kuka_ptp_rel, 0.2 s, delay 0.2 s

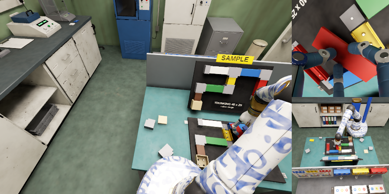R joints 42 35 6 99 -18 54 -44, 387 -312 945, -22 -8 -97, 92 32 -23, 28, tips 0 -16 144, 24 9 146, -23 8 146. Torso joints 577. Base. Camera 17 161 1598, 65 8 -76, 12 -99 0

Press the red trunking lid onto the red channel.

PTP_REL {A1 2.76, A2 4.53, A3 -1.38, A4 -8.48, A5 1.65, A6 3.94, A7 -0.53}
GRIP(12.7)
